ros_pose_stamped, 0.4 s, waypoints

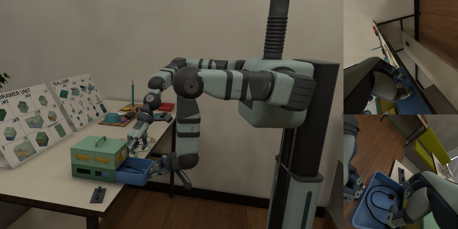R 520 10 903, 0 0 -100, 58 82 0, 25, tips 13 13 91, 13 66 91, 5 36 63, -8 34 55. L 464 31 826, 77 -16 -62, 21 98 1, 8, tips 13 -23 105, 13 -51 105, 6 -37 56, -9 -36 50. Base. Camera 459 954 1323, -6 -96 -27, -100 5 4
right_pose: {position: {x: 0.5202, y: 0.0100, z: 0.9030}, orientation: {x: 0.303, y: 0.953, z: -0.001, w: 0.003}}
right_gripper: {position: 0.0252}
right_thumb: {thumb_x: 0.0134, thumb_y: 0.0133, thumb_z: 0.0907}
right_index: {index_x: 0.0132, index_y: 0.0658, index_z: 0.0913}
right_middle: {middle_x: 0.0047, middle_y: 0.0363, middle_z: 0.0627}
right_ring: {ring_x: -0.0084, ring_y: 0.0338, ring_z: 0.0552}
left_pose: {position: {x: 0.4641, y: 0.0313, z: 0.8255}, orientation: {x: 0.098, y: 0.894, z: -0.040, w: 0.435}}
left_gripper: {position: 0.0081}
left_thumb: {thumb_x: 0.0125, thumb_y: -0.0233, thumb_z: 0.1046}
left_index: {index_x: 0.0130, index_y: -0.0512, index_z: 0.1054}
left_middle: {middle_x: 0.0056, middle_y: -0.0369, middle_z: 0.0559}
left_ring: {ring_x: -0.0087, ring_y: -0.0355, ring_z: 0.0498}
base: {forward: 0.0000, left: 0.0000, turn_left: 0.000}

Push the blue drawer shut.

right_pose: {position: {x: 0.5164, y: 0.0028, z: 0.9020}, orientation: {x: 0.311, y: 0.950, z: -0.001, w: 0.002}}
right_gripper: {position: 0.0205}
right_thumb: {thumb_x: 0.0134, thumb_y: 0.0173, thumb_z: 0.0907}
right_index: {index_x: 0.0132, index_y: 0.0618, index_z: 0.0913}
right_middle: {middle_x: 0.0047, middle_y: 0.0363, middle_z: 0.0628}
right_ring: {ring_x: -0.0084, ring_y: 0.0338, ring_z: 0.0553}
left_pose: {position: {x: 0.4642, y: 0.0312, z: 0.8255}, orientation: {x: 0.098, y: 0.894, z: -0.039, w: 0.435}}
left_gripper: {position: 0.0000}
left_thumb: {thumb_x: 0.0129, thumb_y: -0.0286, thumb_z: 0.1035}
left_index: {index_x: 0.0134, index_y: -0.0462, index_z: 0.1041}
left_middle: {middle_x: 0.0055, middle_y: -0.0369, middle_z: 0.0556}
left_ring: {ring_x: -0.0086, ring_y: -0.0349, ring_z: 0.0494}
base: {forward: 0.0001, left: 0.0000, turn_left: 0.000}
